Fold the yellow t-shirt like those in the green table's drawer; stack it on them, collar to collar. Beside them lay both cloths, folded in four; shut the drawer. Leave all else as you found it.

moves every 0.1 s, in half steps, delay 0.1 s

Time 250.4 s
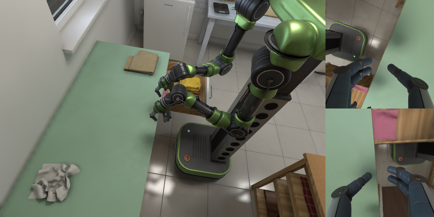C555 R522737433500600500599500489035t500474645i512525647m488525646e610703473 L516734387500600501401500488034t500526645i512475647m488475646e611702363

B514530501
B509519500
B504509500
B504505500
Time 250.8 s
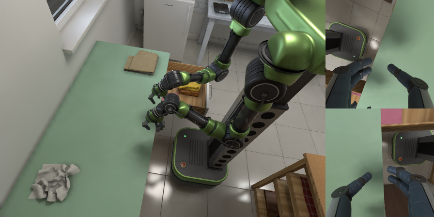C555 R515737422500600501599500489035t500474645i512525647m488525646e605703464 L509734377500600501401500488034t500526645i512475647m488475646e606702354

B509509500
B517517500
B524526500
B531533500
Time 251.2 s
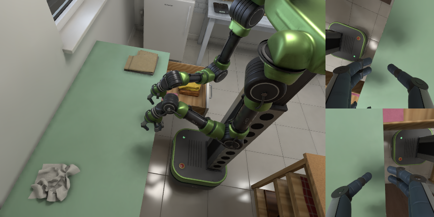C555 R512737420500600500599500490035t500474645i512525647m488525646e598703459 L505733374499600500401499488034t500526645i512475647m488475646e599703349

B537539500
B541543500
B545547500
B547549500
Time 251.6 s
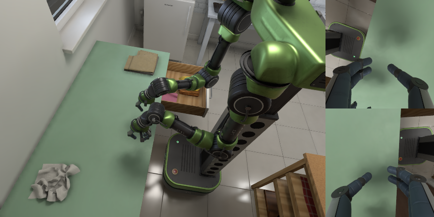C555 R493737405500600500599500490035t500474645i512525647m488525646e579703444 L487734359500600500401500488034t500526645i512475647m488475646e580703334

B549551500
B549552500
B549552500
B548550500
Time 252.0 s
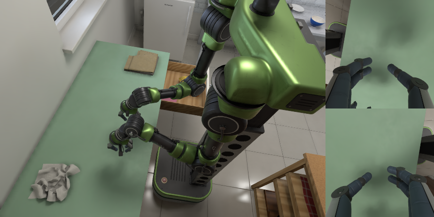C555 R470737386500600500599500490035t500474645i512525647m488525646e556703425 L464734341500600500401500488034t500526645i512475647m488475646e557703315

B545547501
B541543501
B536538500
B531532500
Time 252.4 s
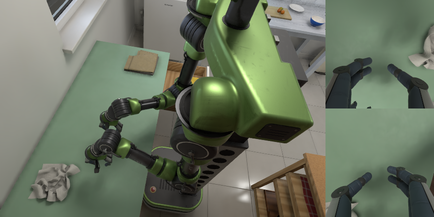C555 R449737369500600500599500490035t500474645i512525647m488525646e537703410 L443734323500600501401500488034t500526645i512475647m488475646e538702300

B525526500
B518519500
B511511500
hold
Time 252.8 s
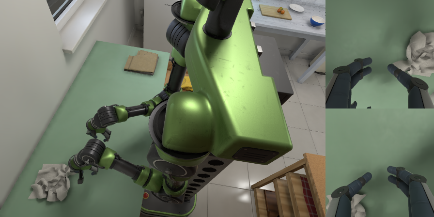C555 R439737361500600500599500490035t500474645i512525647m488525646e528703402 L432734315500600501401500488034t500526645i512475647m488475646e529702292

hold
hold
hold
hold
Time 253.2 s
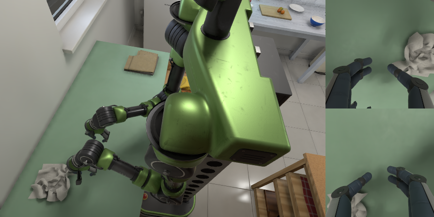C555 R439737361500600500599500490035t500474645i512525647m488525646e528703402 L433733315500600500401500488034t500526645i512475647m488475646e529702292

R493504487 L486502492500498500500
R488508476500498500500 L473502486500494500500
R482514458 L451504478500490500500
R475518443500496500500 L432506470500486500500
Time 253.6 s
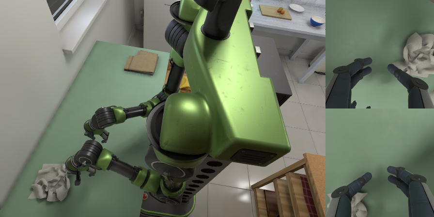C555 R437738359500600500600500490035t500474645i512525647m488525646e525703401 L430734314500600500401500486034t500526645i512475647m488475646e526703293

R468520433500496500500 L418508465500484500500
R465522428500494500500 L412508463500482500500
R463522426 L412508463499482502500
R465522428499494502500 L415508463499484502500
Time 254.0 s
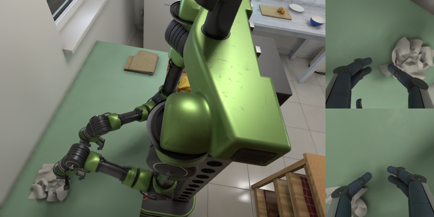C555 R432741348501600501600499493035t500474645i512525647m488525646e518701395 L417736308501600501403501477034t500526645i512475647m488475646e514703296

R468520433 L421506465499484502500
R472518441499496502500 L430506469499486502500
R478514453 L443504476499488502500
R484510465500496500500 L458504483
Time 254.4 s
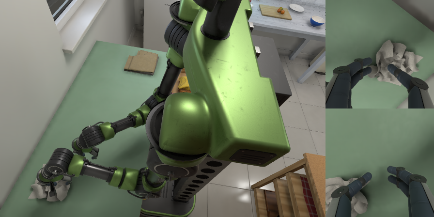C555 R427745338500600500600500495035t500474645i512525647m488525646e512699389 L404737303500600500405501469034t500526645i512475647m488475646e503702298

R490506480 L476500489500494500500
hold
hold
L502498501499500502500
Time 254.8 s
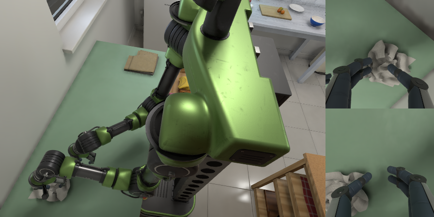C555 R425746334500600501600500496035t500474645i512525647m488525646e510699387 L400737301501600500406501466034t500526645i512475647m488475646e500701298

hold
hold
hold
hold
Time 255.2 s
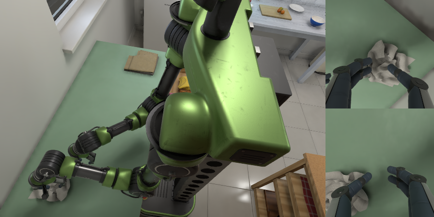C555 R425746334500600500600500496035t500474645i512525647m488525646e510699387 L400737301500600500406500466034t500526645i512475647m488475646e500701298

hold
R505498504 L502498504
L504498505
hold
L503498502
hold
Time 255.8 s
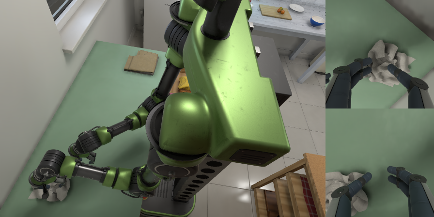C555 R425746334500600500600500496035t500474645i512525647m488525646e510699387 L400737301500600500406500466034t500526645i512475647m488475646e500701298

hold
R490500493t500502500i500499500m500499500 L504494498
R479504484t500508498i500494499m500494499 L506490495500498500500
R466510472500498500500t500503500i500498500m500498500 L512484491
R458518463t500509497i500492498m500493498 L514480488500496500500
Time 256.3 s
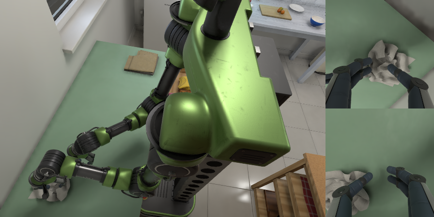C555 R423747332500600500600500497027t500478645i512522646m488522646e507698385 L401736301500600500406500466034t500526645i512475647m488475646e501701298

R453522459498496499500t500498501i500501501m500501501 L515478487500494500500
R456526461500496497500t500497501 L517476485500494500500
R466532472 L517474485500494500500
R476538482i500502500 L518474486500494500500
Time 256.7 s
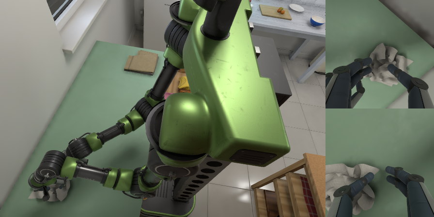C555 R415751326502600501600498499028t500477645i512522647m488522647e500693379 L403733298500600500407500463034t500526645i512475647m488475646e502702297

R487544490500498500500 L517476488
R495546496 L514478488500496500500
R500542500 L512482491
R502532501 L509486495
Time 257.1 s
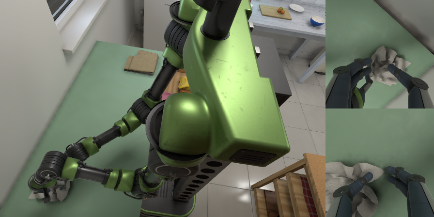C555 R414758325502600501600498499030t500476646i512523647m488523647e497692377 L405730296500600500408500461034t500526645i512475647m488475646e503702297

R502520501 L507492498500498500500
hold
L503498500
Rt500498501
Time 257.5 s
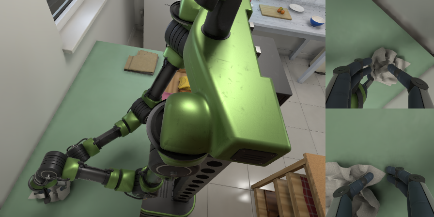C555 R413760324501600500600499499028t500478645i512523647m488523647e497692377 L406729296500600500408500460034t500526645i512475647m488475646e503702297

Rt500497501
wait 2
R509510502m500499500
Rt500502500i500497499m500496499
R512510501t500508498i500492498m500492498
R512510501t500510497i500491497m500491497
R513508503t500514495i500489496m500489496
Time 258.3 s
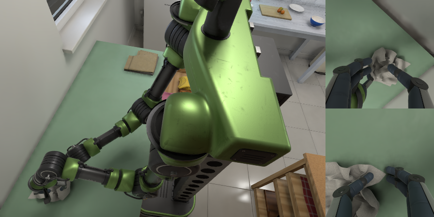C555 R414760324501600500600499499020t500481643i512519645m488518646e498692377 L406729295500600500408500460034t500526645i512475647m488475646e503702297

R513506503t500514495i500489496m500489496
R513504503i500491498m500491498
R510500503t500507498i500493499m500493499
R510498503t500504500i500495500m500495500
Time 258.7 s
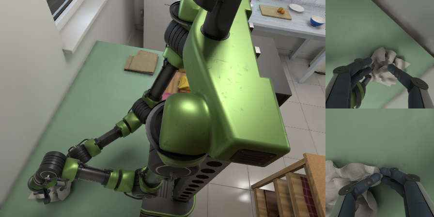C555 R415761324502600501600498499000t500495639i512507642m488507642e499693378 L406729295500600500408500460034t500526645i512475647m488475646e503702297

R509500502t500505499i500495499m500495499
R509500502i500495499m500494499
R509500502t500507498i500494498m500494498
R509500502m500494498
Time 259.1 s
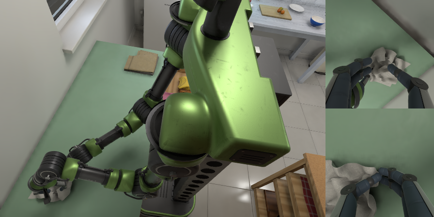C555 R416761324502600500600498499000t500495640i512505643m488506643e499693378 L406729295500600500408500460034t500526645i512475647m488475646e503702297

Ri500494498m500493498
Rt500508497
Ri500493498m500493498
hold
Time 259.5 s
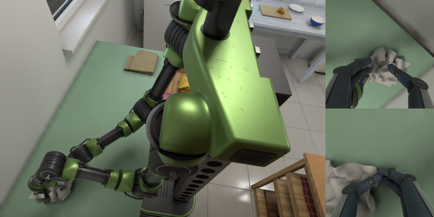C555 R417761324502600501600498500000t500497641i512504643m488504643e500693378 L406729295500600500408500460034t500526645i512475647m488475646e503702297

Rt500508496i500492497m500493497
hold
Rm500493497
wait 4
R511502509 L505498504
R522502517500498500500 L508498509
R541502532t500508496m500493497 L515498514500502500500
R556502543500496500500 L518498519500504500500
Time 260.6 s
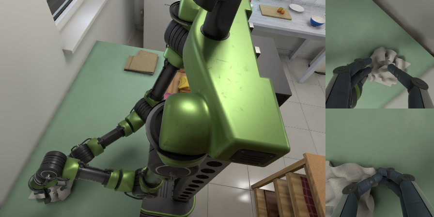C555 R419761326502600500600498500000t500497641i512503643m488503643e502695381 L406729296500600500408500460034t500526645i512475647m488475646e504702297

R565502550500496500500 L521498521
R568502550500494500500 L523498523500504500500
R569502551500494500500 L523498523500504500500
R568502552 L523500523500504500500
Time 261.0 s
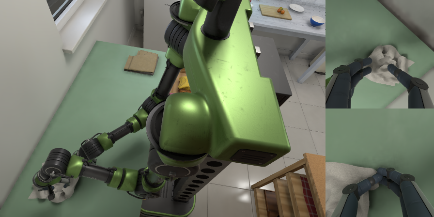C555 R429761333501600500600499503000t500497641i512503643m488503643e512700389 L410729299500600500407500462034t500526645i512475647m488475646e506702297

R568502552500496500500 L523498523500504500500
R568502552500496500500 L523498523500504500500
R568502552501494498500 L524498521500504500500
R568502552 L524500521500504500500
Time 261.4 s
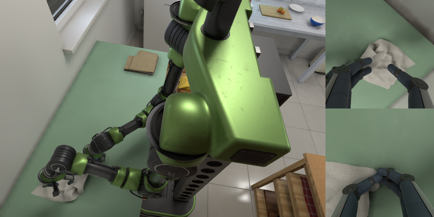C555 R439761341501600500600499505000t500497641i512503643m488503643e523702397 L413729303500600500407500464034t500526645i512475647m488475646e509703297

R567502554501496498500 L521498521500504500500
R567502554500496500500 L521498521500504500500
R567502554 L521498521500504500500
R567502554500496500500 L524500521500506500500
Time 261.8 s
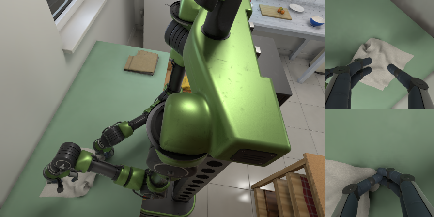C555 R449761349501600500600499508000t500497641i512503643m488503643e533703406 L416729306500600500406500466034t500526645i512475647m488475646e512703297

R565502553 L524498521
R565502553501496498500 L524498521500504500500
R564502554 L523498523500504500500
R564502554501496498500 L521500521500504500500
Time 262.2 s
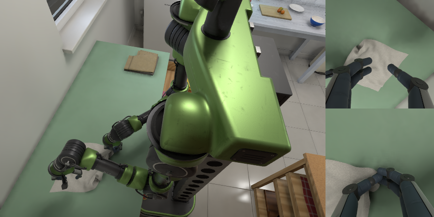C555 R459761358501600500600499510000t500497641i512503643m488503643e543702414 L420728309500600500405500469034t500526645i512475647m488475646e515703296

R561502552 L520500520500504500500
R556502545500496500500 L519500517500504500500
R545502537 L516498515
R535502527 L513498510
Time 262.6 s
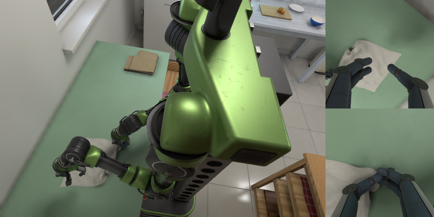C555 R468761365501600500599499511000t500497641i512503643m488503643e552700421 L423729312500600500404500471034t500526645i512475647m488475646e517703296

R522502517
hold
hold
hold
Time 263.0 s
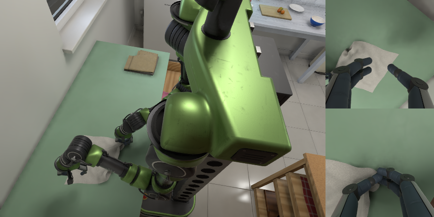C555 R470761367501600500599499512000t500497641i512503643m488503643e554699423 L423729313500600500404500471034t500526645i512475647m488475646e518703296

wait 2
R503498502t500506497i500496498m500496498 L500504503500502500500t500496500i500505500m500505500
R502494501t500497501i500504501m500504501 L498508503
R503490500t500486504i500514503m500514503 L495514504500504500500t500496500
R501486498t500482505i500516503m500516503 L492518504500506500500t500496499i500504499m500503499
R501480498 L492522504500506500500t500499500i500501500m500501500
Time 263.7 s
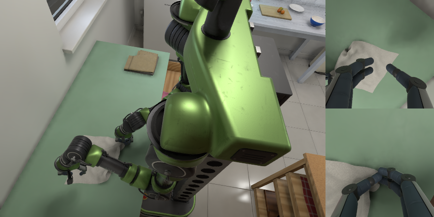C555 R470760367502600500599498512002t500491643i512510645m488510645e554699423 L423730314500600500404500472026t500522645i512479647m488479646e517703296

R502470501 L491524505500506500500t500495499i500505499m500504499
R499460502500502500500 L491524505500506500500t500501500i500500501m500499500
R494450501500506500500 L491526505500506500500t500501501i500499500m500500501
R486436502499510502500 L489524504502506501500t500502501
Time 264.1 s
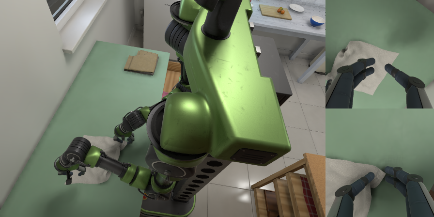C555 R470755367502600500599498511023t500479646i512520646m488519646e554699423 L421734314501600500403501476022t500520645i512482647m488481646e517703296

R479426501500514503500 L489524504502506501500
R463436502500514503500 L488524503500506503500
R450458502500512503500 L490524503
R434480500500510500500 L489524501500502500500
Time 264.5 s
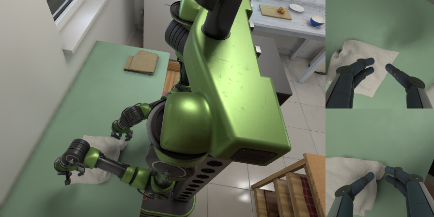C555 R466745368500600500600500504023t500479646i512520646m488520646e551700419 L419738315500600500402500479024t500521646i512480646m488480647e516703296

R421492497500508500500 L489524501
R410496496500506500500 L489524501
R404498494502506501500 L489524501
R399498493502506501500 L490524503
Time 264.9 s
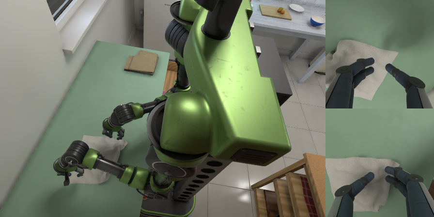C555 R453744367501600500600499500023t500479646i512520646m488520646e542703411 L417742315501600500402501479024t500521646i512480646m488480647e515703297

R398498495502506501500 L490524503
R398498495499506502500 L490526503
R401500497499506502500 L489526501501500498500
R408506498 L489526501
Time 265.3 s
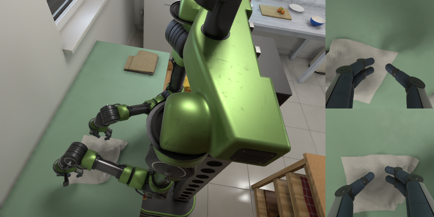C555 R437744366501600500600499497023t500479646i512520646m488520646e528703403 L415746316501600500402501479024t500521646i512480646m488480647e514703297

R417514499500504500500 L489524501
R430528502 L490522503
R443540502501502498500 L492518501
R459542504 L494514501
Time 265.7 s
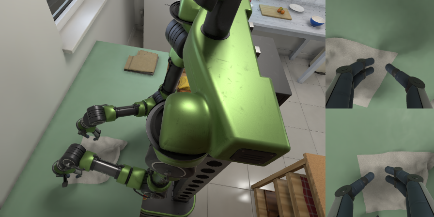C555 R424746366501600500600499495023t500479646i512520646m488520646e518702399 L413750316502600501402502479024t500521646i512480646m488480647e512703297

R472536504 L496510502
R485522503 L499506502
R494512501
hold
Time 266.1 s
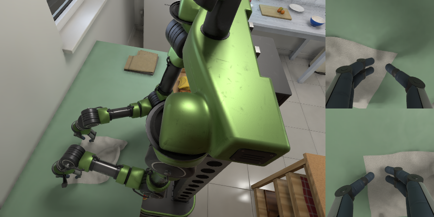C555 R419752367502600501600498494023t500479646i512520646m488520646e515701398 L412752316501600501402502479024t500521646i512480646m488480647e512703297

hold
hold
R502498501498500499500
hold
R502498501498502499500 L500502500498502499500
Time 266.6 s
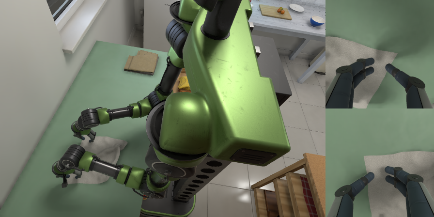C555 R419752366502600500600498494023t500479646i512520646m488520646e515701398 L412752316501600501402502479024t500521646i512480646m488480647e512703297

R502500501500508500500 L500506500
R500504503500514500500 L501512498500504500500
R499510502502522501500 L501520498500504500500
R499514502500526500500 L501524498500504500500
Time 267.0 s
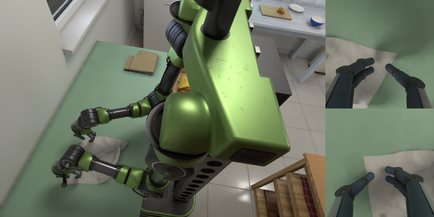C555 R418753367502600500599498490023t500479646i512520646m488520646e515701398 L412754316502600500402502481024t500521646i512480646m488480647e512703297

R499518502500530500500 L501528498500504500500
R500522503500528500500 L501526498
R500524503500524503500 L501526498
R502528501502518501500 L500520500
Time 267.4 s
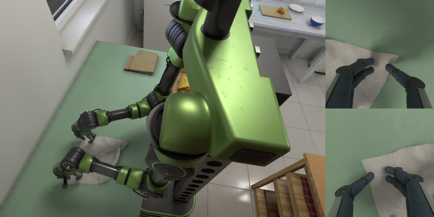C555 R418756367502600500597498474023t500479646i512520646m488520646e513701397 L412758316502600501402502483024t500521646i512480646m488480647e512703297

R503528500 L502516501
R503524500 L502510501
R502516501
R499508504 L501508506
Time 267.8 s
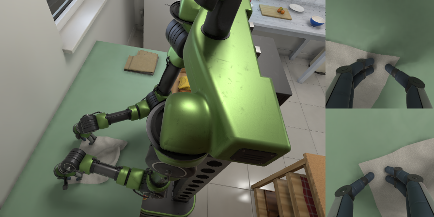C555 R418760367502600500595499469023t500480645i512520646m488520646e513701396 L411760316501600500402501483023t500520645i512480646m488480647e512703297

R494508511 L494508511
R484508521 L484508521m500499500
R474508533t500497501 L473508532t500502501
R466506542m500501501 L465508539m500499500
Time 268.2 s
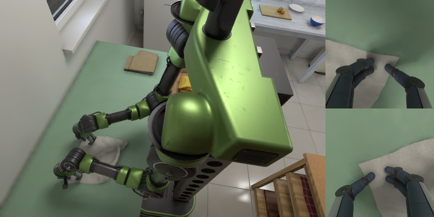C555 R417760368501600500595499469021t500481645i512520646m488520646e511700396 L410760317501600500402501483022t500519645i512480646m488480647e509703298

R462506546 L461508544t500504502
R461506548t500495502i500500501 L460508545
R462508549500500500500 L460508545t500505502
R462508546t500495502 L459508544t500506502i500500501
